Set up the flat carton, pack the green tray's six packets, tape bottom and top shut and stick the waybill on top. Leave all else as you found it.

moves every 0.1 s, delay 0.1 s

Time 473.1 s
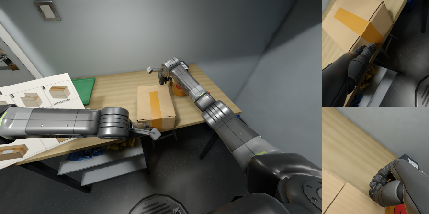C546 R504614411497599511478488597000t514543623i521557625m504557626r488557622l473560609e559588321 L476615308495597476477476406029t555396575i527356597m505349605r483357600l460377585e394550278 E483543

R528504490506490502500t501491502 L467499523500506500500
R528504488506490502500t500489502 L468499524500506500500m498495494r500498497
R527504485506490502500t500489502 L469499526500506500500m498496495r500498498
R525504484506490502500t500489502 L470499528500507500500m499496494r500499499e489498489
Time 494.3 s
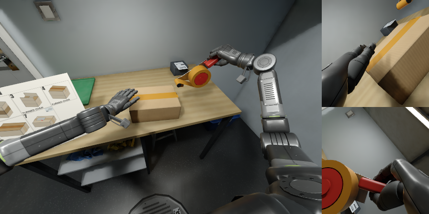C546 R568573401468567567438432538001t514537622i519557625m505548621r488549619l471552608e602596296 L461609348512591540473542413029t556396574i527357597m505348603r483356598l460377585e382574262 E483543

R538526513488514510500 L495489481m500499499
R532528511487514510500
R525525509488513509500
R519525506488513509500
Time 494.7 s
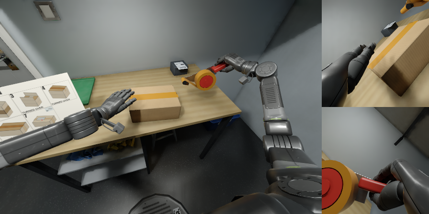C546 R581584406470574561456433560001t514537622i519557625m505548621r488549619l471552608e603596294 L459606343512591540473541413029t556396574i527357597m505347602r483356598l460377585e380572259 E483543

R513524503488514509500
R509524501488514510500
R506524500488514510500t502529487i500476489l499499500 L499499498
R504524500488513510500
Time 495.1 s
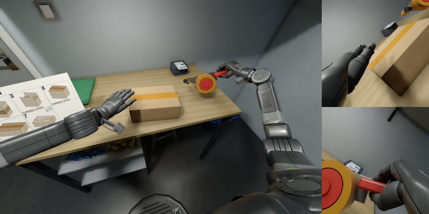C546 R586595407471579554476440576001t514537622i520557625m505548621r488549619l471552608e603599291 L459606343512591540473541413029t556396574i527357597m505347602r483356598l460377585e380572259 E483543

R502524500487513510500
R502524499487514510500i498479490
R502523499487514510500
R501521499488514510500
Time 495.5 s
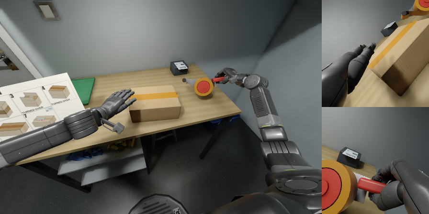C546 R587606407470584545498452588000t515537623i523556625m505548621r488549619l473553609e602601290 L459606343512591540473541413029t556396574i527357597m505347602r483356598l460377585e380572259 E483543

R499519499488514511500i496482492
R497517500488514511500
R496514500488514510500t502528487i498481491
R494511500488513510500i503476489
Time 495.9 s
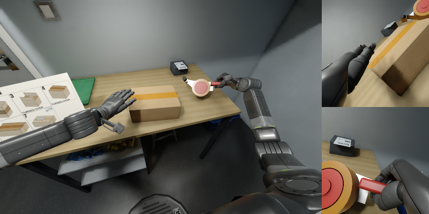C546 R587614408467587537521468593000t510538622i516556625m504548621r488549619l470552609e597603292 L459606343512591540473541413029t556396574i527357597m505347602r483356598l460377585e380572259 E483543

R493508500488513510500
R492506501488513511500i500479491
R491505501487514511500
R489503501488514510500t503528488i498481492
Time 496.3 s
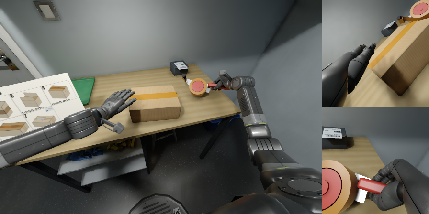C546 R584618408461587529540488591000t515537622i523555625m505548621r488549619l472553609e592604296 L459606343512591540473541413029t556396574i527357597m505347602r483356598l460377585e380572259 E483543

R488500501488514510500
R487498501488513510500i495484493l498498499
R487497501488513510500t501529487i492489495l499497499
R487498501489513510500i493487494
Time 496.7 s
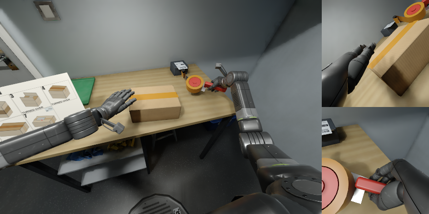C546 R579619409455587522557508582000t512538622i523555625m505548621r488549619l471552608e587602303 L460606343512591540473541413029t556396574i527357597m505347602r483356598l460377585e380572259 E483543

R487497501489514510500t505526488i496482492l502498500
R488497500489514510500i498479490
R489497500490514509500
R491498499492515508500t506528487i501475488m500497499
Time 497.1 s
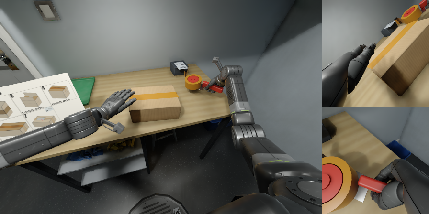C546 R574619409449584518569528567000t512540622i520555624m504549621r488549619l472550608e581599308 L460606343512591540473541413029t556396574i527357597m505347602r483356598l460377585e380572259 E483543

R494499498493515507500i499477490l499499500
R498499496495516506500
R502500495497518505500
R505501493499519503500t506528487l499500500
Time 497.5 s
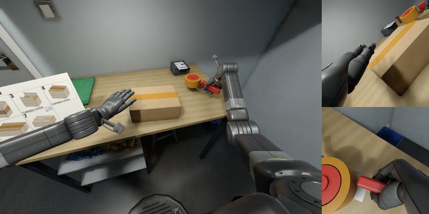C546 R573620409447582522578538550000t513539622i522555625m504548621r488549619l472550608e577598310 L460606343512591540473541413029t556396574i527357597m505347602r483356598l460377585e380572259 E483543

R508502492500520501500
R507501492500516500500
hold
R501497498
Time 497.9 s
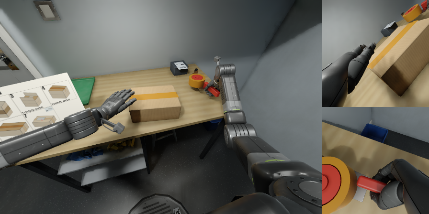C546 R576621407453582533587539529000t513539622i522555625m504548621r488549619l472551608e576601309 L460606343512591540473541413029t556396574i527357597m505347602r483356598l460377585e380572259 E483543

R500497499502500501500
hold
hold
Rt507528487l499499500
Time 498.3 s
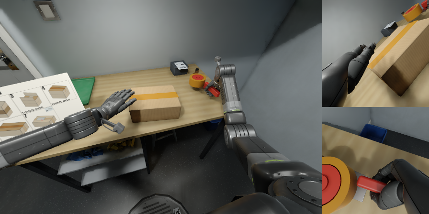C546 R576621407452581534587539529000t513539622i522555625m504548621r488549619l472551608e576601309 L460606343512591540473541413029t556396574i527357597m505347602r483356598l460377585e380572259 E483543

hold
hold
R499497498
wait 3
R499509499
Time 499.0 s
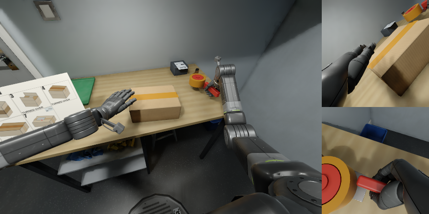C546 R576621407452581534587539529000t514539622i522555625m504548621r488549619l471550609e576601309 L460606343512591540473541413029t556396574i527357597m505347602r483356598l460377585e380572259 E483543

R499519499
R500522498
R500513499t506525489i497479491m500499500l500499500
R500508499502500500500t505518494i498483494m500501501r500501501
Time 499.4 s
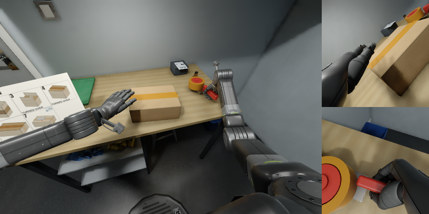C546 R576628407452581534587539529000t514539622i522555625m504548621r488549619l471550609e575603307 L460606343512591540473541413029t556396574i527357597m505347602r483356598l460377585e380572259 E483543

R499505499501500499500t504512496i498488496
Rt501505499i498495499r500501500l500500499
R499498499501501498500t499501499i499499499m500499499r500499499l499500500
R499496498502501498500t499500499i500499499m500500499r500500499l500502500
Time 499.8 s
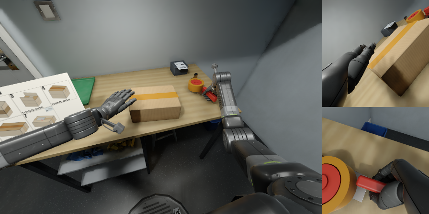C546 R576631407454582534588538529001t514537623i522558626m504549622r488550620l472550608e575604306 L460606343512591540473541413029t556396574i527357597m505347602r483356598l460377585e380572259 E483543

Rt500502499i500497499r500499500l500501500
R499497498502500498500t500502499i500498499m500501500r500501500l500501500
R499497499502501497500t501499500i500501499m500504501r500504500l500503500
R499497499503502495500t501490501i500509499m500514503r500515501l499513500
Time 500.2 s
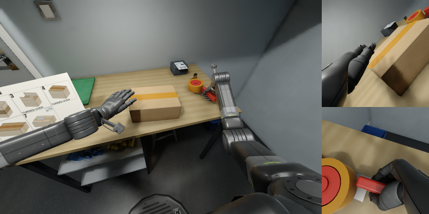C546 R576631407457583536590534529003t514536623i522559625m504550621r488551619l472552609e575605306 L460606343512591540473541413029t556396574i527357597m505347602r483356598l460377585e380572259 E483543

R498496499503502493500t501494501i499505499m500509502r500509502l500509500
R498497499503502492500t501489501i499509499m500512502r499511502l500513501
R498497499503502492500t501496501i499505500m500506502r499507501
R498498499503502492500t500492501i499510500m500511502r499511501l500511500
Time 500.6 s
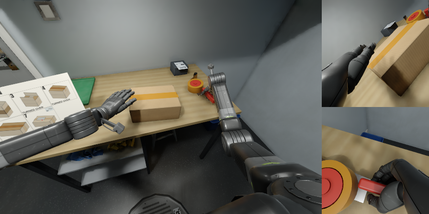C546 R576630407466585540593524527025t515526624i521569625m504563624r488563621l472566609e574607305 L460606343512591540473541413029t556396574i527357597m505347602r483356598l460377585e380572259 E483543

R498498499503502491500t500498500i499505500m500506501r500510501l501505500
R498498499503502491500t500493500i500505500m500510500r500512501l501509500
R498498499503502492500t500495500i500501501m500508500r500514500
Rt500496500m500507499r500512500
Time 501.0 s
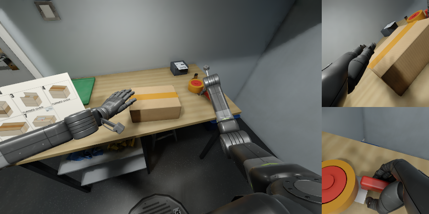C546 R575630407476587544596513526038t515521624i521575625m504573626r488573621l472575609e573608304 L460606343512591540473541413029t556396574i527357597m505347602r483356598l460377585e380572260 E483543

R499499499501501498500m500502499r500506500
Rm500499500r500499500
Rr500495500
Rr500494500
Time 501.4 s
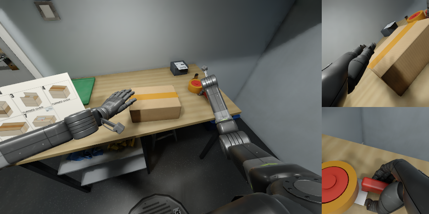C546 R575630407480587545596510525042t515519624i521575626m504576625r488580621l473578609e573608304 L460606343512591540473541413029t556396574i527357597m505347602r483356598l460377585e380572260 E483543

R500494499m500499500r500495500 L491498494499503501500
R502484499r500498500 L476496484496509503500
R502473500501499500500 L463495476494514504500
R499467500501497499500e506490507 L459494472493516504500
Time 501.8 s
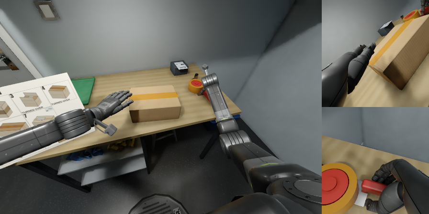C546 R576626407479587545596510525042t515519624i521575626m504576625r488576621l473578609e573608304 L454606339512593536465538414029t556396574i527357597m505347602r483356598l460377585e377569256 E483543

R494470502502494496500 L459495472493517504500
R489477504503491493500 L459494473493516505500
R484485506504488491500 L459494474492516505500
R481487507504485490500 L459494474492516505500
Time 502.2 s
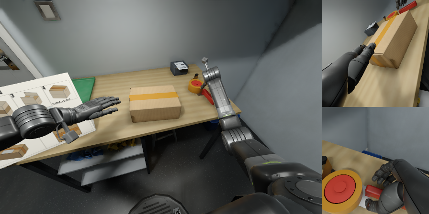C546 R573616409481587546594503534042t515519624i521575626m504576625r488576621l473578609e575605307 L438604329513596524445527421029t556396574i527357597m505347602r483356598l460377585e368555241 E483543

R480489508504484489500 L460494474493517504500
R480490508505483488500 L461495473493517504500
R480490508505483488500 L464495474493516504500
R481491507505484489500 L469496477493514504500
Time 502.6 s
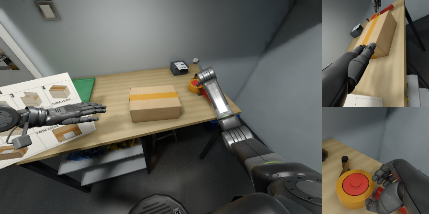C546 R566612413484587547584486553042t515519624i521575626m504576625r488576621l473578609e576604307 L423602318511599513428517433029t556396574i527357597m505347602r483356598l460377585e365552229 E483543

R481491507505484489500 L478497484495510503500
R481491508505483489500 L489498492
R480490508505483489500
R481490507505484489500
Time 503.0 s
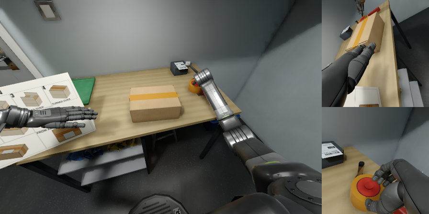C546 R557609416487586549564469570042t515519624i521575626m504576625r488576621l473578609e577603307 L415602313509599507420511441029t556396574i527357597m505347602r483356598l460377585e365552225 E483543

R481490507505484489500
R481490507505483489500e507492503
R480491507505483489500e507491504
R481491507505484489500
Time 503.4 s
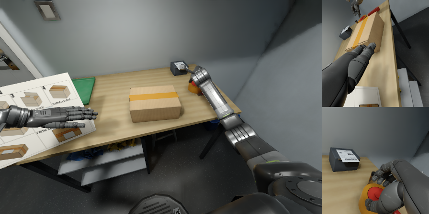C546 R550606419489585552544457579042t515519624i521575626m504576625r488576621l473578609e579602307 L415602313509599506420511441029t556396574i527357597m505347602r483356598l460377585e365552225 E483543

R481491508505484489500
R481490508505484489500
R481490507505483489500
R481490507505483489500
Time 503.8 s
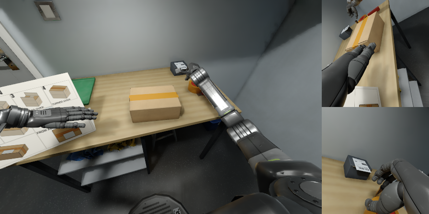C546 R541602423490583555515446583042t515519624i521575626m504576625r488576621l473578609e581597310 L415602313509599506420511441029t556396574i527357597m505347602r483356598l460377585e365552225 E483543

R481491507505483488500
R481490507505484489500
R485492506504487491500
hold
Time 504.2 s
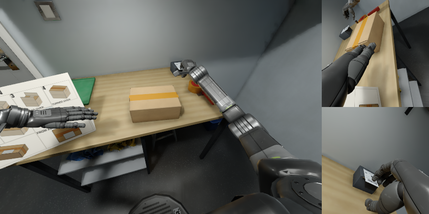C546 R534599426490581558489441580042t515519624i521575626m504576625r488576621l473578609e581592313 L415602313509599506420511441029t556396574i527357597m505347602r483356598l460377585e365552225 E483543

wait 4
L501499499
hold
R501499499
L501498499
hold
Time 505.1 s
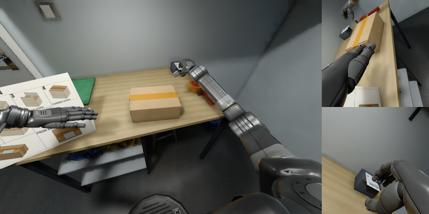C546 R534599427490581558487441579042t515519624i521575626m504576625r488576621l473578609e582592313 L415602313509599506420511441029t556396574i527357597m505347602r483356598l460377585e365552225 E483543

hold
hold
Rt500497501i501505501m500501501r500499500
Rt500487502i502515502m500509502r500488495l501494499
Rt500477500i502523500m501520501r501468475l503477491
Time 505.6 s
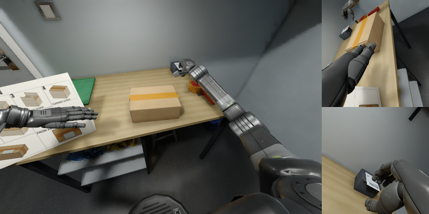C546 R534599427490581558487441580045t515517625i521578626m504576626r488575621l473577609e582592313 L415602313509599506420511441029t556396574i527357597m505347602r483356598l460377585e365552225 E483543

Rt500474498i502521498m502526499r502466456l506462471
Rt501481497i502516497m502522498r501480457l505469456
Ri501509498r501494473l502487463
Rl500499479
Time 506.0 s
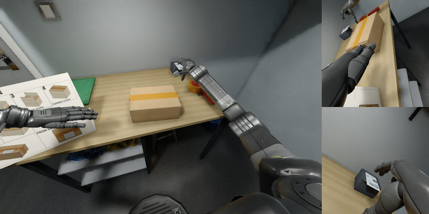C546 R534599427490581558487441579096t515490624i524604625m506604626r489540575l479538573e582592313 L415602313509599506420511441029t556396574i527357597m505347602r483356598l460377585e364552225 E483543

Rt500499500r501500498
Rr500501496l501500497
Rr500501496 B503493502
B508482506
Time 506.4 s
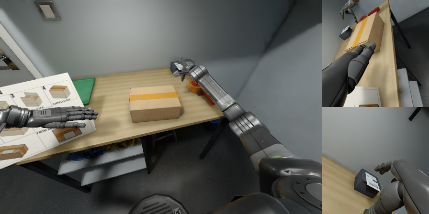C546 R534599427490580559487441579096t515488623i524605625m506606625r490540568l479539560e583592314 L416602313509599506420511441029t556396574i527357597m505347602r483356598l460377585e365552226 E483543

B514469511
B519459514
B523451517
B526445519
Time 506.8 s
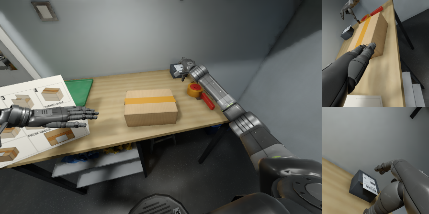C546 R534599427490580559487441579096t515488623i524605625m506606625r490540567l479539560e582592314 L416601313509599506420511441029t556396574i527357597m505347602r483356598l460377585e365552226 E483543

B526445519
B526447518
B523452516
B518461514
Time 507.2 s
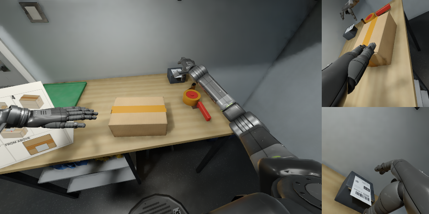C546 R533599427490581558487441580096t515488623i524605625m506606625r490540567l479539560e579592310 L415601313509599506420510441029t556396574i527357597m505347602r483356598l460377585e362552224 E483543

B513471510
B507483506
hold
R497497497
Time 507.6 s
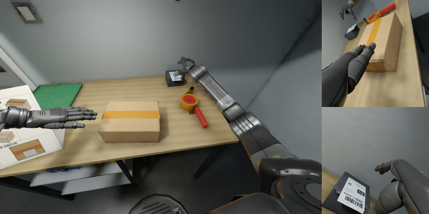C546 R533599426490581558487441580096t515488623i524605625m506606625r490540567l479539560e581592312 L415601312508599506420510441029t556396574i527357597m505347602r483356598l460377585e363552223 E483543

hold
hold
hold
hold
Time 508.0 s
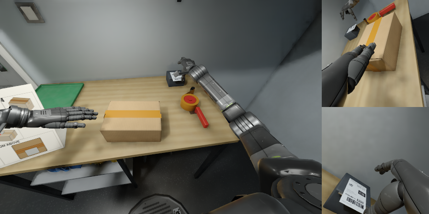C546 R534599427490581558487441580096t515488623i524605625m506606625r490540567l479539560e582592313 L415602313509599506420511441029t556396574i527357597m505347602r483356598l460377585e365552225 E483543

hold
L500499498
hold
hold
